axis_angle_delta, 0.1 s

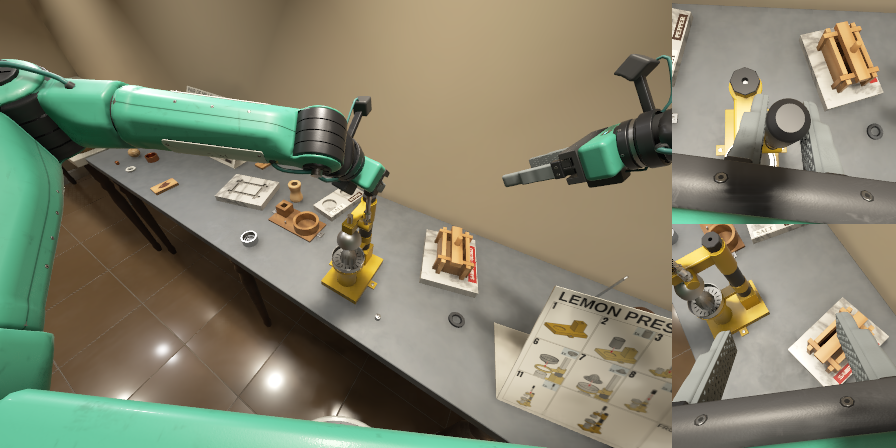R 536 -290 448, 54 46 -71, 65 -76 1, 79. L 573 -33 378, 55 -43 -72, -63 -78 0, 25. Base. Camera 136 6 700, 69 6 -72, 9 -100 0

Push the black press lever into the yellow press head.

right position: 0.0 0.0 0.0
left position: 0.0 0.0 -0.2; rotation: 0.44 -0.90 0.06 0.1; gripper: 0.0
base: 0.0 0.0 0.0
